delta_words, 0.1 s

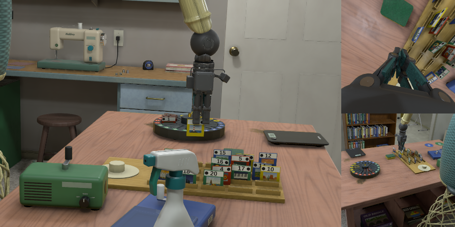R 108 361 1613, 0 100 1, 4 1 -100, 2. Base. Camera 1271, 1 21 98, 100 -4 0

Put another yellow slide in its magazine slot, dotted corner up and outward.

R right 7 up 15 away 60 ccw 5 close 2
